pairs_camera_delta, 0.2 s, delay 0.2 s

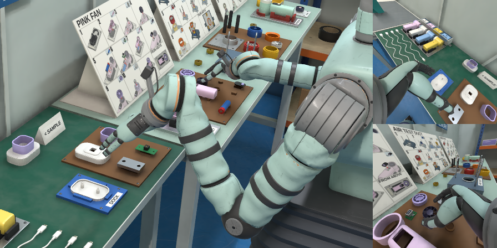R 61 -154 2003, -79 42 43, 21 -47 85, 31, tips 13 9 105, 13 69 105, 5 36 62. L -146 24 1378, -32 19 93, 69 -63 36, 81, tips 13 10 103, 18 -89 104, 3 -90 105. Base. Camera 897, 10 -86 -50

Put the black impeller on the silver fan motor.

R: position x=-5 y=+13 z=+10 grip=+1 thumb thumb_x=+0 thumb_y=-1 thumb_z=+0 index index_x=+0 index_y=+0 index_z=+0 middle middle_x=+0 middle_y=+0 middle_z=+0 | L: position x=+0 y=+0 z=+0 | base forward=+0 left=+0 turn_left=+0.0
